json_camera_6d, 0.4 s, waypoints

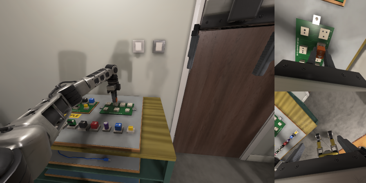R 188 -58 215, 0 91 42, 83 23 -50, 110. L -157 56 667, 0 91 42, 9 -42 90, 23. Base. Camera 405, 0 -91 -42
{"right": {"position": [0.188, -0.058, 0.215], "rotation": [0.551, -0.348, 0.758, 0.834, 0.230, -0.501], "gripper": 0.110}, "left": {"position": [-0.157, 0.056, 0.667], "rotation": [-0.996, -0.036, 0.084, 0.092, -0.416, 0.905], "gripper": 0.023}, "base": [0.000, 0.000, 0.000]}

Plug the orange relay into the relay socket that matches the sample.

{"right": {"position": [0.187, -0.058, 0.214], "rotation": [0.551, -0.348, 0.758, 0.834, 0.230, -0.501], "gripper": 0.110}, "left": {"position": [-0.157, 0.072, 0.675], "rotation": [-0.996, -0.037, 0.085, 0.092, -0.417, 0.904], "gripper": 0.000}, "base": [0.000, 0.000, 0.000]}
